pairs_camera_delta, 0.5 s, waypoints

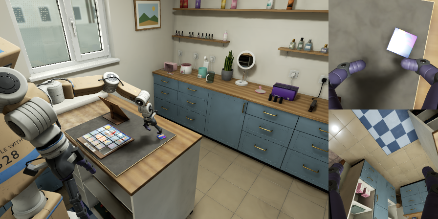R -196 210 512, 29 82 50, -20 -46 86, 126, tips 0 -74 146, 0 74 147. L -70 152 1346, 19 68 70, 85 24 -46, 53, tips 0 35 133, 0 -34 133. Base. Camera 1675, 0 -88 -47

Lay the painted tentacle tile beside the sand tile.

R: position x=+0 y=+0 z=+0 rotation rx=+0.1 ry=+0.2 rz=-0.1 index index_x=+0 index_y=+0 index_z=+0 | L: position x=+53 y=+13 z=+18 rotation rx=+3.0 ry=+22.5 rz=+9.7 grip=-1 thumb thumb_x=+0 thumb_y=+0 thumb_z=+0 index index_x=+0 index_y=+0 index_z=+0 | base forward=+0 left=+0 turn_left=+0.0
